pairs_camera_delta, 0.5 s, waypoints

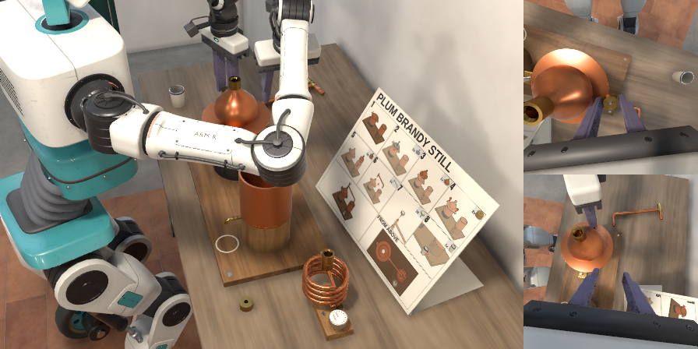R 39 -182 1346, -9 47 88, 96 -19 20, 52. L -87 -214 1513, 0 74 67, -64 -52 57, 38. Base. Camera 1053, -1 -74 -67

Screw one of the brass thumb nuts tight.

R: position x=+0 y=+0 z=+0 rotation rx=+0.0 ry=+0.4 rz=+0.5 | L: position x=+0 y=+0 z=+0 rotation rx=-0.1 ry=-46.2 rz=-42.5 | base forward=-1 left=+0 turn_left=+0.0
